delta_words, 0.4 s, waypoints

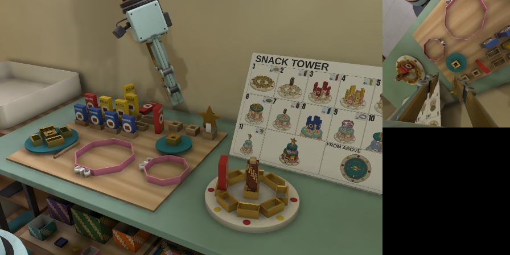R -63 364 928, 30 95 -9, -25 17 95, 53. Camera 551, -2 45 89, 100 4 0

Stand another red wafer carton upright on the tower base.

R left 65 down 19 away 137 tipnear 2 ccw 19 tipleft 10
